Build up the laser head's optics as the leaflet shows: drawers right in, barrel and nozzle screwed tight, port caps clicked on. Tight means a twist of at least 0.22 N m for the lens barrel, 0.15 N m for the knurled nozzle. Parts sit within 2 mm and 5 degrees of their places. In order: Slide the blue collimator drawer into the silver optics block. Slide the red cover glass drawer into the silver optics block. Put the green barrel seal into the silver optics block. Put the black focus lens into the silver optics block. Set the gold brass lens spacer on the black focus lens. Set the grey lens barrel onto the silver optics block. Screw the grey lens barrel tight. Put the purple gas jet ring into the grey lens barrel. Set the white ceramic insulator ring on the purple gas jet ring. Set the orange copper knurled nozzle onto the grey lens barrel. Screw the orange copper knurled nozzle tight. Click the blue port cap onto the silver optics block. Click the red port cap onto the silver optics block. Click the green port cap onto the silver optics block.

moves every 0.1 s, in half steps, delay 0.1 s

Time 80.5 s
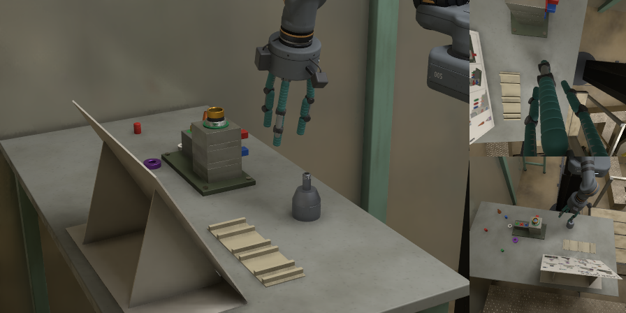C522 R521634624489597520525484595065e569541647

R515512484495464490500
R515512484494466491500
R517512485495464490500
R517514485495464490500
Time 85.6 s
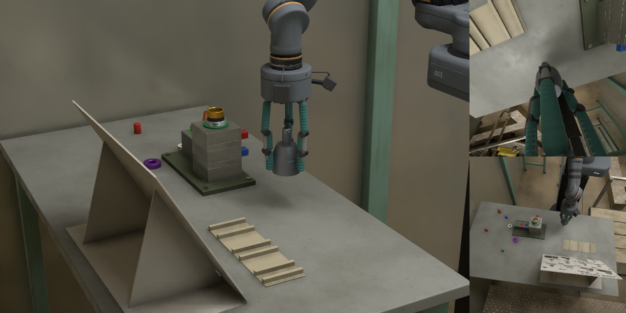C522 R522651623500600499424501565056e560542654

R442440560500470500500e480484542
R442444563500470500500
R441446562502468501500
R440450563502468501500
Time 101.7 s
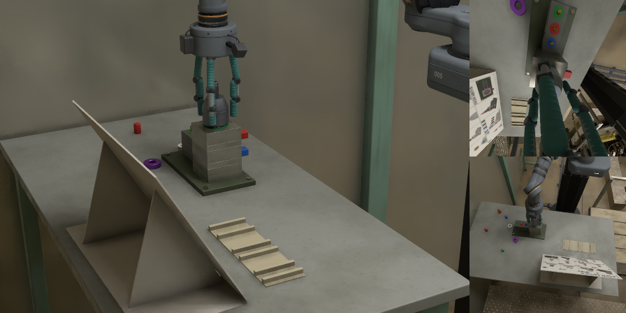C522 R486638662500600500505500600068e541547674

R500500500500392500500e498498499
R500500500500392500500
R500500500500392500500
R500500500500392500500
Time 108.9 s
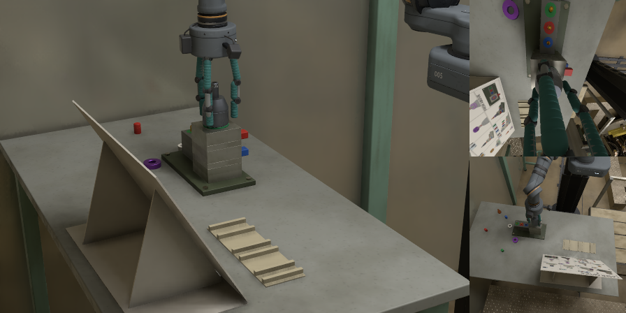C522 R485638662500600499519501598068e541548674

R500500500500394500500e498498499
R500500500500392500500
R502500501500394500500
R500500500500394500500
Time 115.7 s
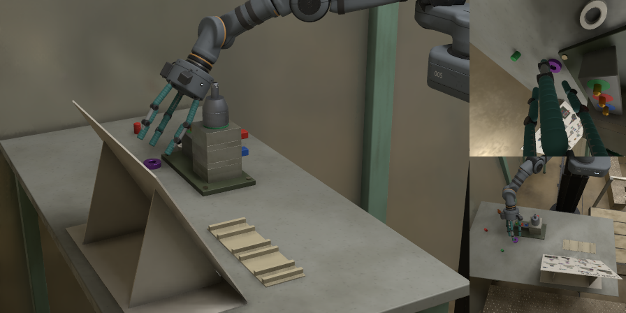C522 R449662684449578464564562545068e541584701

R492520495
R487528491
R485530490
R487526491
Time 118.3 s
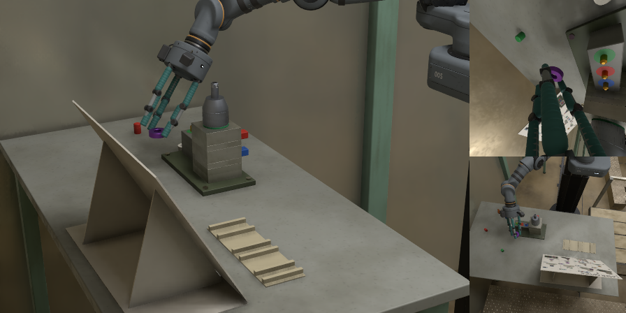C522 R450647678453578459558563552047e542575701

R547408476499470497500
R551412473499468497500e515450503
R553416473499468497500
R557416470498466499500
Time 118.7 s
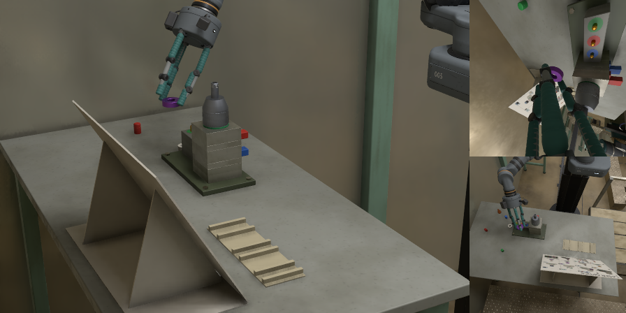C522 R461628673463578450546562564047e546562701

R561424468497464498500
R561434468498462496500
R561448468499462497500
R561462468499464497500
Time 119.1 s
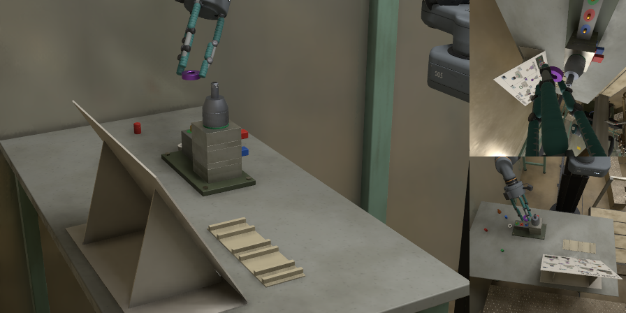C522 R473611666477578442528562573047e549551701

R552484474499470497500
R539504480498476499500
R522522488498484499500
R510528495
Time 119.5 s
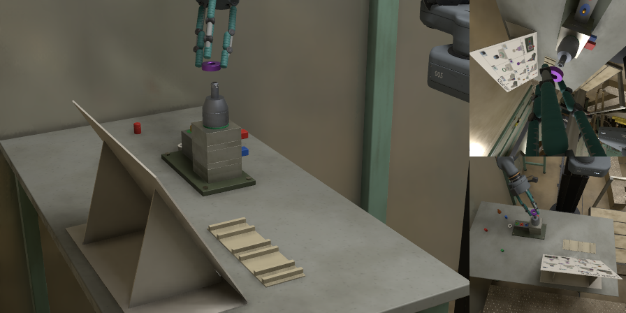C522 R485607661490578439512562577047e550547699

R504518498
hold
hold
hold
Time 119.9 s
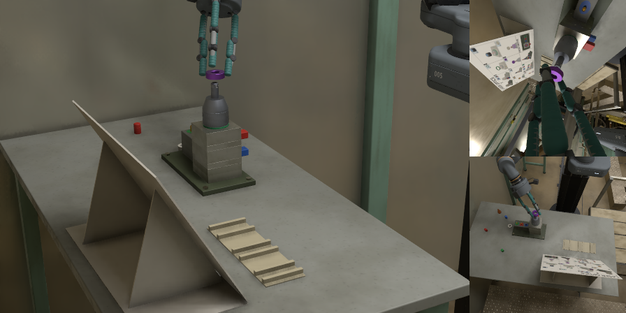C522 R486610660492578438510563577047e550549699

hold
hold
R500500500
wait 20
R498502503501498498500
R497504505
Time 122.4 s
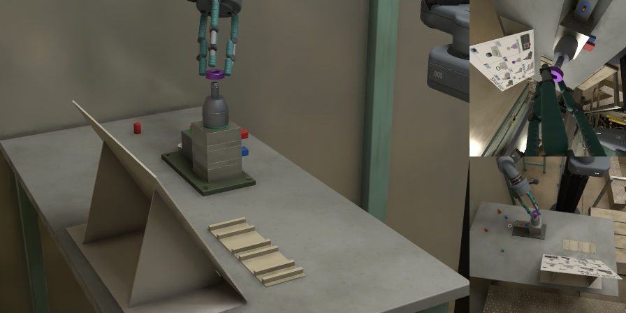C522 R486610660492578438510562578047e550549699

R498510503
R500514500
R502516501
R500516500
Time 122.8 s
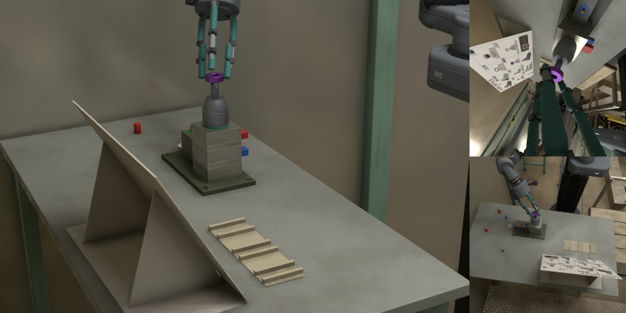C522 R485613661493578438510562578047e549550699

R500522500e499518502
R500528500
R500532500
R500530500
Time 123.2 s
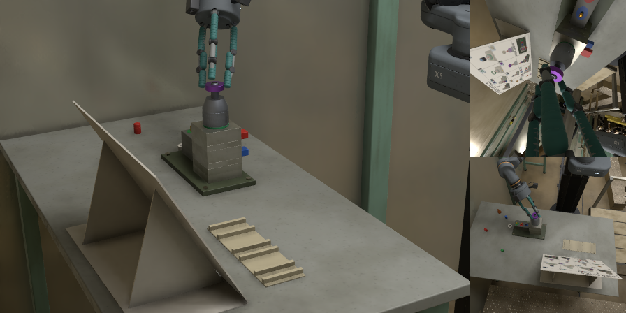C522 R485617661494579438510562578047e548553700

R500522500
R500510500
hold
hold
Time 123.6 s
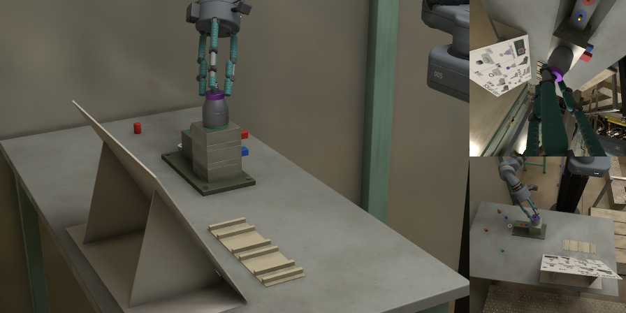C522 R485622661493578438510562578047e548555700

hold
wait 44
R500500500500500500510
hold
hold
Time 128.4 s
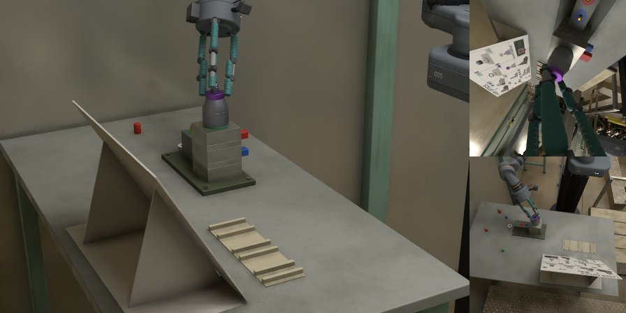C522 R485622661493578438510562578049e548555700

hold
R502498501
R502486508
R501472517500502500500
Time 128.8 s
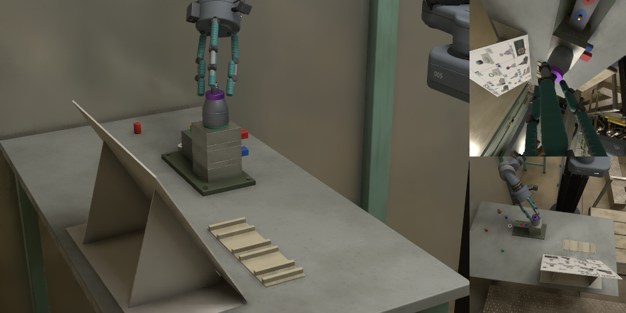C522 R485622661493578438510562578057e548555700

R500464526
R500468536498504499500
R493490555497514501500
R485520574494522501500
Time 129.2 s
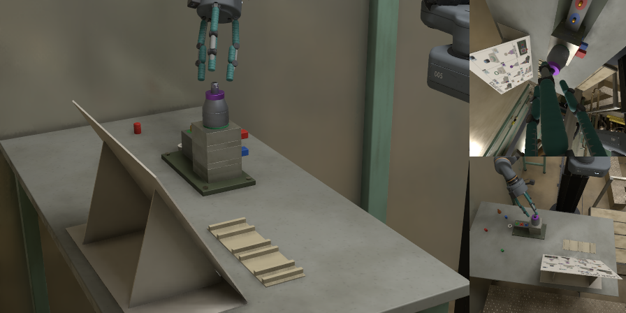C522 R485615666492578438511562577057e549552703

R482542586492528502500
R478556588493530503500
R476566585493532503500e510520547
R475570579492532505500e502512544
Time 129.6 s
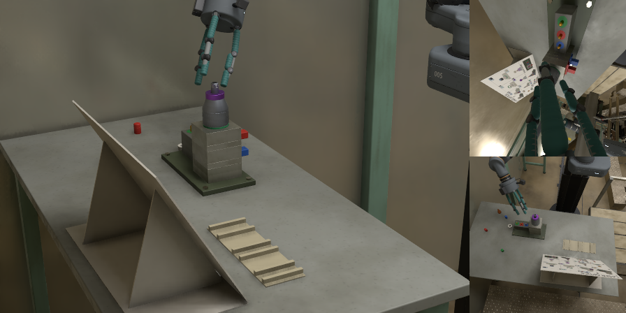C522 R482623684479575437525566571057e553557713

R474576576494530506500e498516539
R474580574497530505500
R471580567497530505500
R470584564497530505500
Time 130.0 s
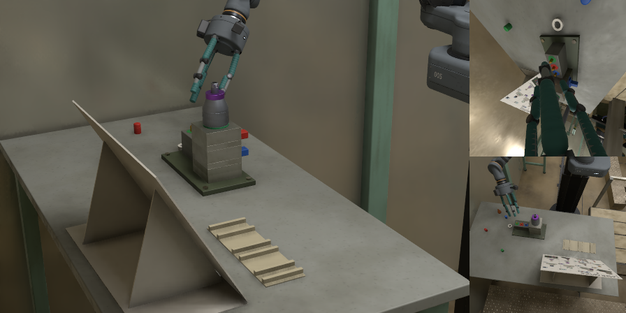C522 R476639701463571440538570560057e552563722

R468586553497528505500
R466584538498522503500
R471566515499514504500
R478540497
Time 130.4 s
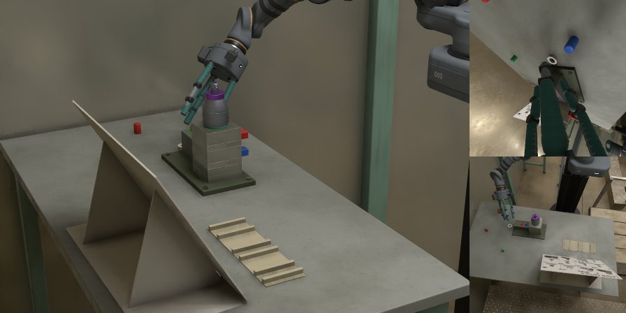C522 R469660713450567446547574548057e551579727

R489518495502504501500
hold
hold
hold
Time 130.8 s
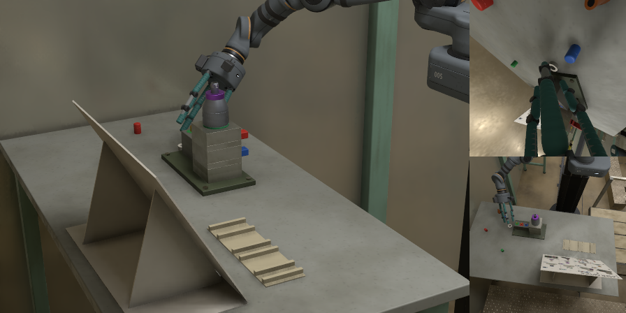C522 R467663712448567447548574548057e549583726

R494508494502500501486
R490518489
R487524487
R486524489
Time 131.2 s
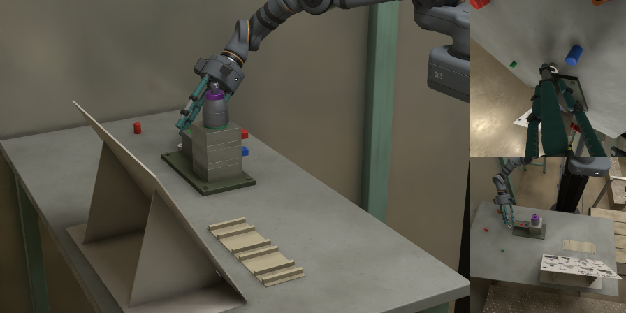C522 R466665711448567448547574548050e549585725

R487522487
R489518491
R494512494
R494506494
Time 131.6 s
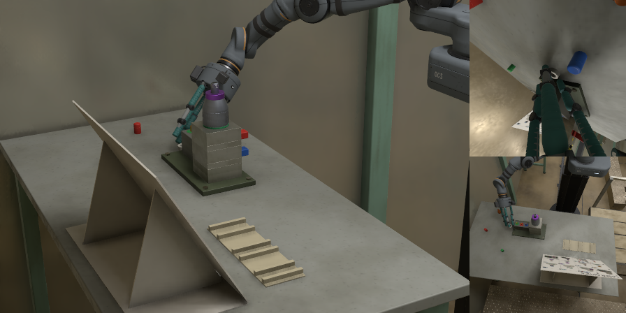C522 R464670709448568448547574548043e546590723

hold
hold
R501502496500502500460
R499502497500502500460
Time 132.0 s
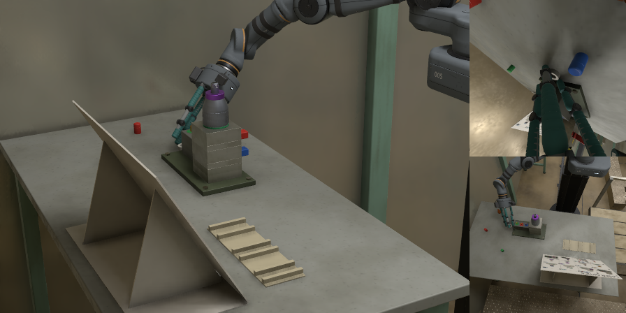C522 R463670709448568448547574548043e546590723

R498500496500500500460
R497500498499500502461
hold
hold
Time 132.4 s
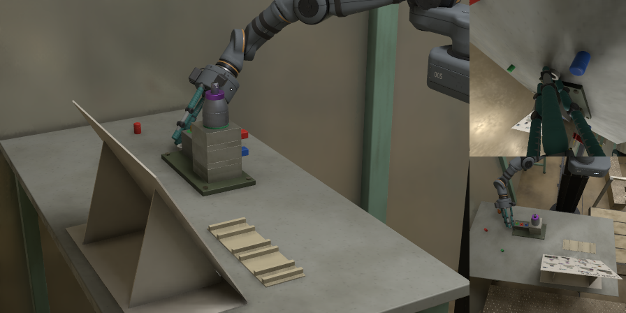C522 R463670708447567448547574548035e546590723

R502500501
R500496500
R500484500
R500466500500498500500
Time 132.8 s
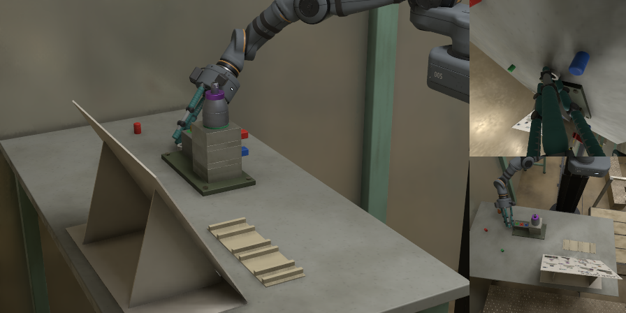C522 R463670709447567448547574548034e546590723

R503436499500492500500e501460506
R505414496499488497500e499448504
R508402488499484497500
R511398479500478500500
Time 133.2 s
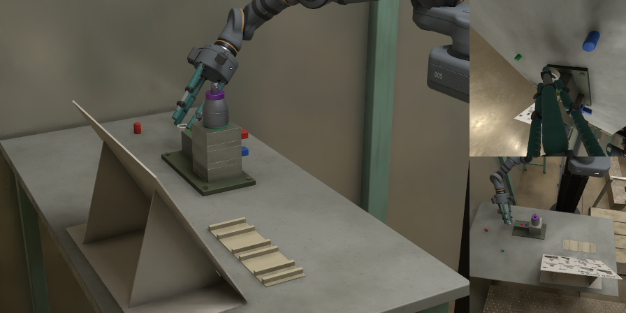C522 R463655708450567445545574551034e547581724

R516400472500476500500
R520404465498474499500
R525406454498472499500
R528412446498472499500
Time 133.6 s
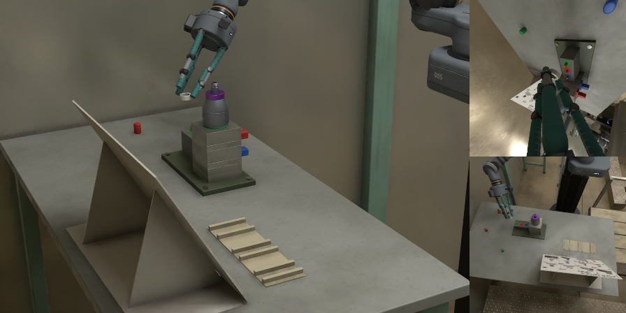C522 R467633702460568438535574558034e547567722

R531418437498472499500
R535424427498472499500
R537434421499472497500e503464466
R540444416499472497500e505466463
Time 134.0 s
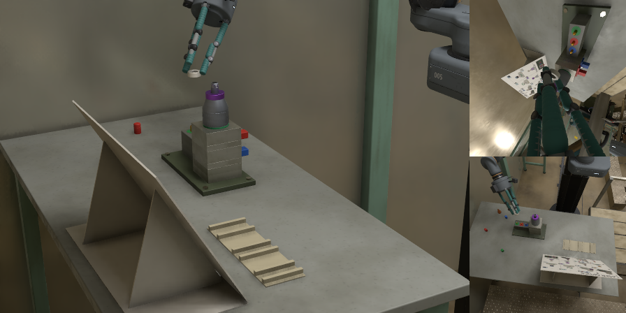C522 R474616688473568431523574564034e547556717

R542456413498474499500
R543468411498476499500
R539486418498478499500
R531506434498482499500
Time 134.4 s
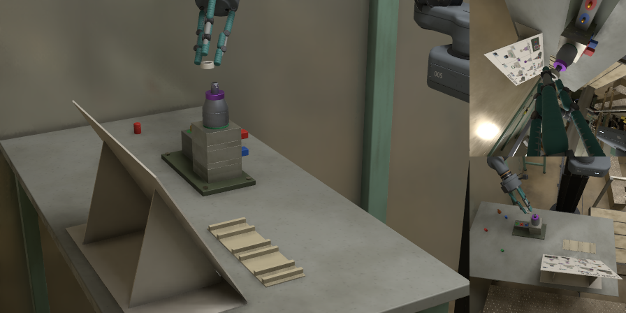C522 R483607669486568428511574567034e549547708

R518518462
R507522485500496500500
R504514498
hold
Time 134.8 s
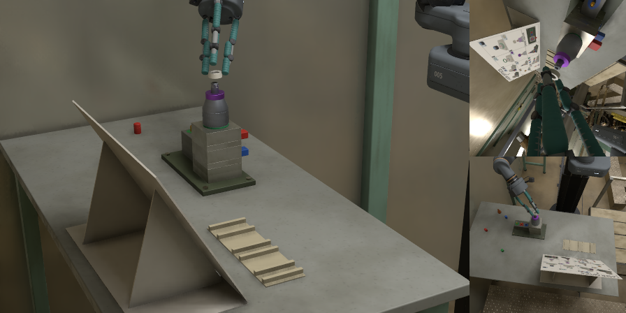C522 R486611662491567427507574567034e549547704

hold
hold
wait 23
R497502501
R493504503
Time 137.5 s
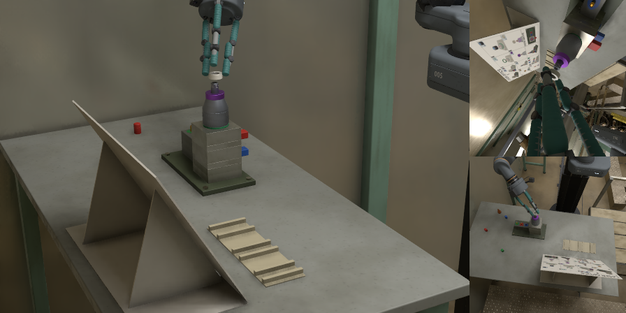C522 R486611662491568427507574567034e549547704

R494510501
R497514501
R500516500
R502516501
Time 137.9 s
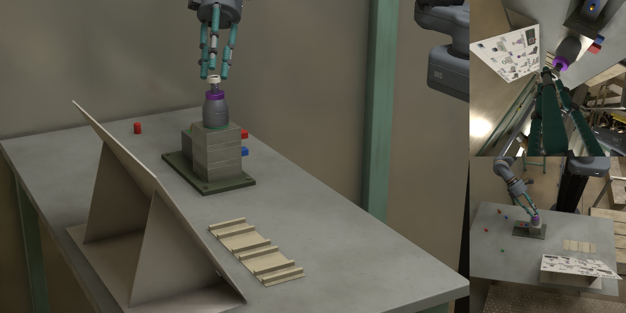C522 R485613662491568427507574567034e548548704

R503524499
R500532500
R498524499
R500512500
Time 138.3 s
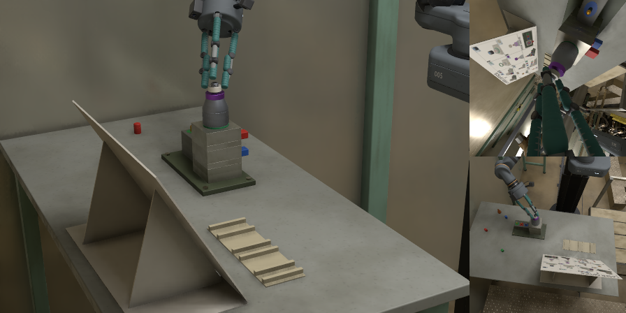C522 R485619662491567427507574567034e547550704

hold
hold
hold
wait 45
R500504500500500500511
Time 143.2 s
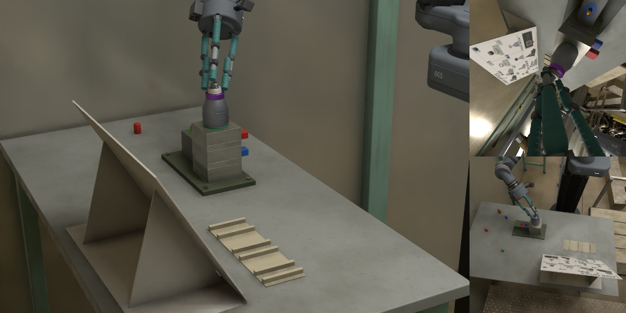C522 R485619662491567427507574567034e547551705

hold
hold
hold
R501492506
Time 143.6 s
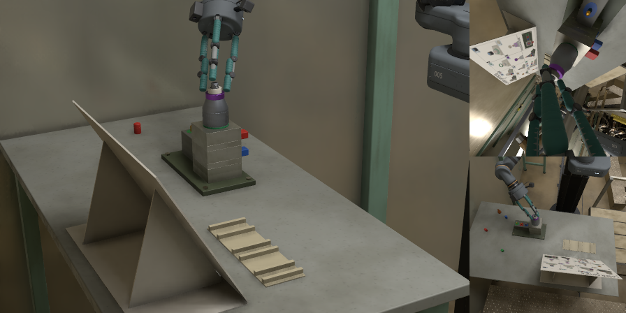C522 R485620662491567426507574567045e547551705

R500480514
R503470525502502501500
R503468535502504501500
R501478553503510499500e517492525
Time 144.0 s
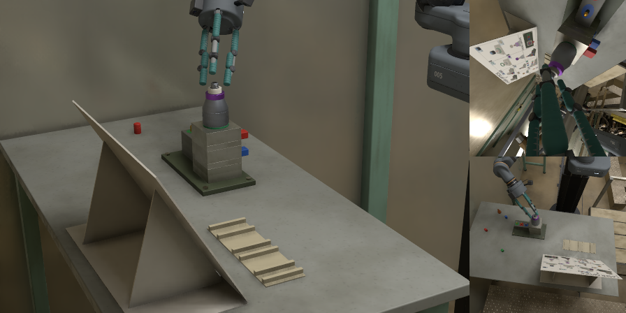C522 R486617664491567427507574567045e548549706

R498496577504520498500e527498536
R497516593507530497500
R497528600508534495500e533486538
R494534597509536497500e524480532
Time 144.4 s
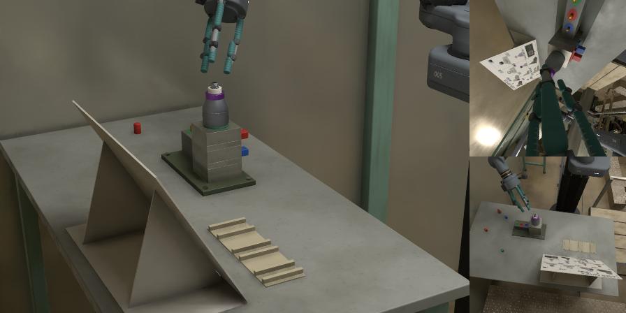C522 R485615681481570432518571568045e554547713

R492540593509536497500e519482529
R493544591509534497500e516490527
R494546594508534495500e511496526
R494548594509536494500e510506525
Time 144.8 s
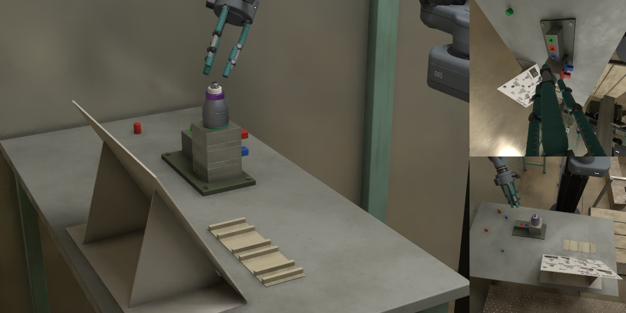C522 R484623702466575443538566564045e558545720

R492550590509536494500
R493554588509536494500
R492558590507536493500
R490562589507536493500
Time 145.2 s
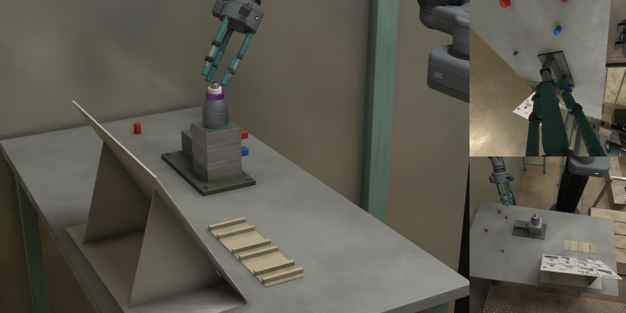C522 R483634722456579458558561555045e559548726

R488564585507536493500
R488566578507534493500
R485570567506530494500
R484564547505522496500
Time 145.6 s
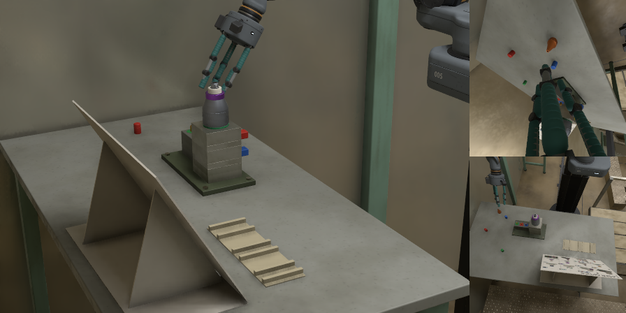C522 R481646739452583471572556541045e557557731

R486550522
R490528505
R496510499502502501500
hold
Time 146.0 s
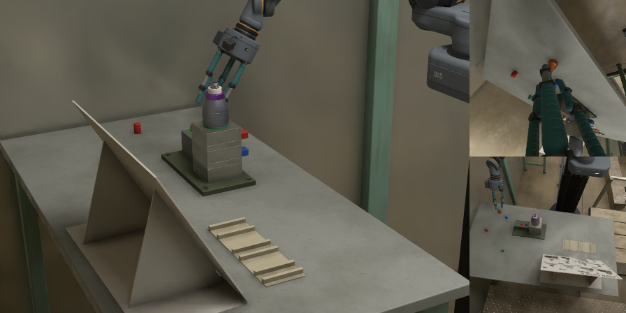C522 R479659748452585478578553533045e554565733

hold
hold
R494514498
R489528498
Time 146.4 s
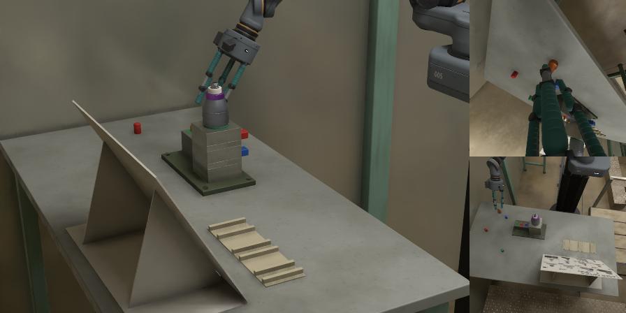C522 R478659748451585479578553532045e554565733

R486536496502500501500
R486540496
R489536495
R491530496
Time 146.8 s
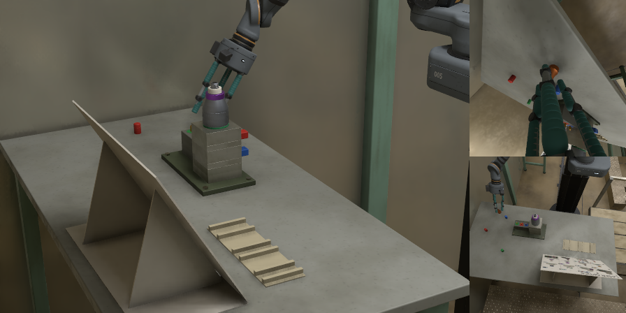C522 R476667747451585480578553533045e552572732

R494518498
hold
hold
hold
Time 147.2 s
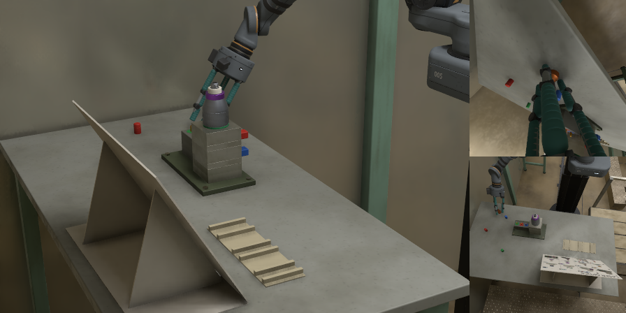C522 R474671746451585480578553533045e550576731

R500502500500500500460
R500502500500500500460
R499502502500500500460
R498500499500500500463
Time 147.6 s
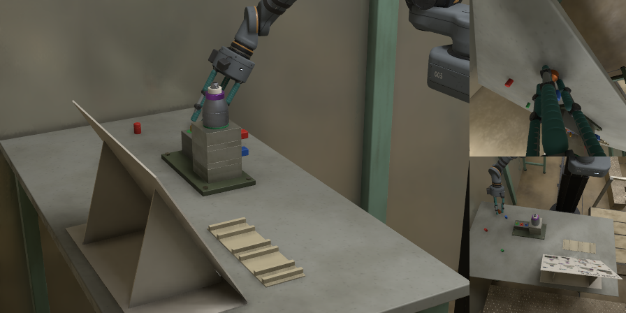C522 R474671746451585480578553533037e550576731

R500500500
hold
hold
R500496500
